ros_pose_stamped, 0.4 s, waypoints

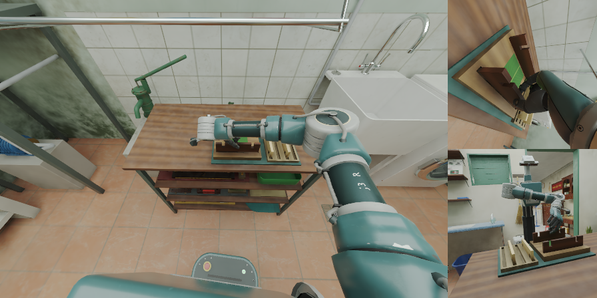R 568 -5 87, -3 -61 -79, 100 4 -7, 0, tips 21 36 126, 23 58 123, 5 34 76, -9 33 68, -19 34 61. Base. Camera 130 7 594, 62 7 -78, 11 -99 0
pose: {position: {x: 0.5685, y: -0.0049, z: 0.0873}, orientation: {x: 0.649, y: 0.690, z: -0.245, w: 0.208}}
gripper: {position: 0.0000}
thumb: {thumb_x: 0.0211, thumb_y: 0.0358, thumb_z: 0.1257}
index: {index_x: 0.0233, index_y: 0.0576, index_z: 0.1229}
middle: {middle_x: 0.0052, middle_y: 0.0343, middle_z: 0.0756}
ring: {ring_x: -0.0089, ring_y: 0.0328, ring_z: 0.0677}
little: {little_x: -0.0193, little_y: 0.0342, little_z: 0.0605}
base: {forward: 0.0000, left: 0.0000, turn_left: 0.000}

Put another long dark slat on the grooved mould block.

pose: {position: {x: 0.5683, y: -0.0040, z: 0.0860}, orientation: {x: 0.654, y: 0.683, z: -0.247, w: 0.212}}
thumb: {thumb_x: 0.0226, thumb_y: 0.0488, thumb_z: 0.1217}
index: {index_x: 0.0217, index_y: 0.0483, index_z: 0.1192}
middle: {middle_x: 0.0052, middle_y: 0.0343, middle_z: 0.0755}
ring: {ring_x: -0.0090, ring_y: 0.0328, ring_z: 0.0677}
little: {little_x: -0.0191, little_y: 0.0342, little_z: 0.0607}
